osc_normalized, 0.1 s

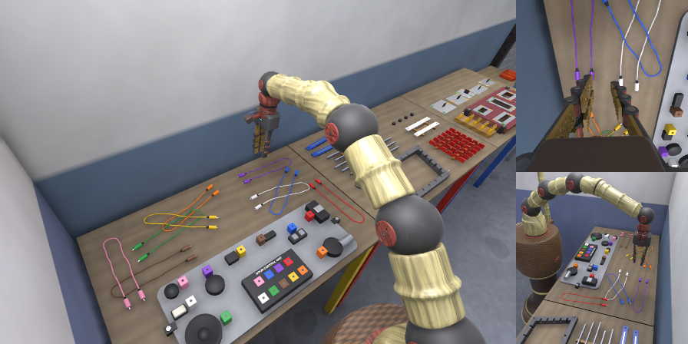R 826 20 1008, -2 6 -100, -97 -25 1, 28. Base. Camera 31 411 1755, 64 -31 -70, -38 -92 6

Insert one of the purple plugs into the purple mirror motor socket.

[0.038, 0.003, -0.070, 0.002, 0.007, -0.029, 0.57, 0.000, 0.000, 0.000]
